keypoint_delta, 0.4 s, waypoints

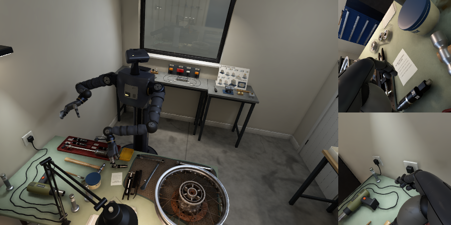R -646 854 1150, 17 57 -80, -98 0 -21, 96, tips 15 -12 123, 21 106 124, 4 106 125, -13 107 122, -28 104 102. L -276 1080 963, 37 93 4, -10 0 100, 78, tips 15 1 124, 24 -90 125, 6 -95 125, -10 -40 66, -22 -39 60. Base. Camera 1157, 6 54 84, 99 -11 0

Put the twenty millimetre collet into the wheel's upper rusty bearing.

R500500500501500500501500500t500500500r500500500 L511537500504499466497499537t500480500i500515500m500519500r500500500l500500500 B500500500
